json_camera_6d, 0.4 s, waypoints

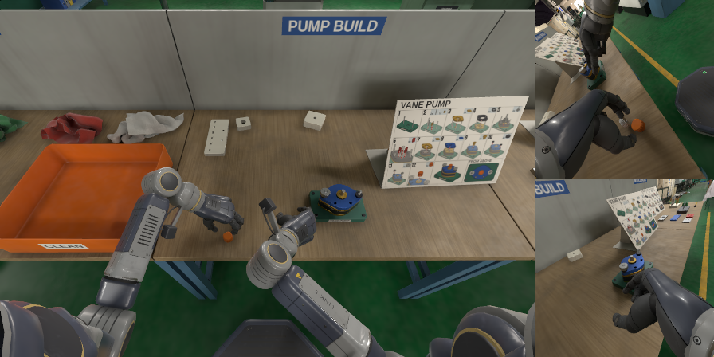R 65 96 668, -20 -12 97, 96 -24 17, 27, tips 15 18 124, 15 76 125, 6 43 75, -10 40 66, -21 39 60. L -127 147 697, 0 60 80, -100 0 0, 39, tips 15 -20 124, 24 -74 125, 6 -74 125, -10 -40 66, -22 -39 60. Base. Head 0 53. Camera 706, 0 -60 -80
{"right": {"position": [0.065, 0.096, 0.668], "rotation": [-0.210, -0.964, -0.162, 0.956, -0.237, 0.172], "gripper": 0.027, "thumb": [0.015, 0.018, 0.124], "index": [0.015, 0.076, 0.125], "middle": [0.006, 0.043, 0.075], "ring": [-0.010, 0.040, 0.066], "little": [-0.021, 0.039, 0.060]}, "left": {"position": [-0.127, 0.147, 0.697], "rotation": [0.004, 0.799, -0.601, -1.000, 0.004, -0.002], "gripper": 0.039, "thumb": [0.015, -0.020, 0.124], "index": [0.024, -0.074, 0.125], "middle": [0.006, -0.074, 0.125], "ring": [-0.010, -0.040, 0.066], "little": [-0.022, -0.039, 0.060]}, "base": [0.000, 0.000, 0.000], "head": [-0.001, 0.926]}

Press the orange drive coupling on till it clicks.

{"right": {"position": [0.065, 0.096, 0.668], "rotation": [-0.209, -0.964, -0.162, 0.956, -0.237, 0.171], "gripper": 0.026, "thumb": [0.015, 0.018, 0.125], "index": [0.015, 0.076, 0.125], "middle": [0.006, 0.043, 0.074], "ring": [-0.010, 0.040, 0.065], "little": [-0.021, 0.040, 0.060]}, "left": {"position": [-0.122, 0.173, 0.726], "rotation": [0.004, 0.804, -0.595, -1.000, 0.004, -0.001], "gripper": 0.039, "thumb": [0.015, -0.019, 0.124], "index": [0.024, -0.074, 0.125], "middle": [0.006, -0.073, 0.125], "ring": [-0.010, -0.040, 0.067], "little": [-0.021, -0.039, 0.060]}, "base": [0.000, 0.000, 0.000], "head": [0.000, 0.926]}
